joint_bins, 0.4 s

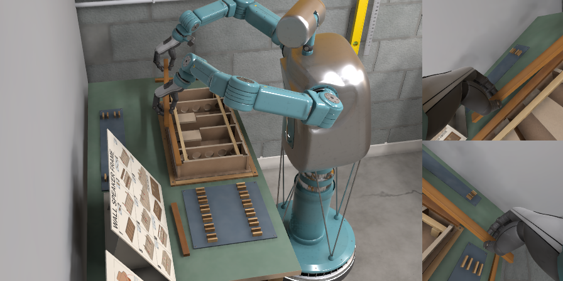R joints 123 55 -105 98 76 -64 48, 611 -293 133, 0 1 -100, 100 0 0, 13, tips 14 32 124, 21 61 125, 4 61 125. L joints 124 14 -107 87 76 -69 77, 609 25 133, -1 0 -100, -100 0 1, 13, tips 15 -33 124, 20 -61 125, 4 -61 125. Torso joints 217. Base. Camera 569 1597 1197, -6 -79 -61, -100 7 1

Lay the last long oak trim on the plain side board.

128 128 128 127 128 128 127 0 128 128 128 128 128 128 128 128 128 128 127 128 127 128 128 128 0 128 128 128 128 128 128 128 128 128 128 81 207 107
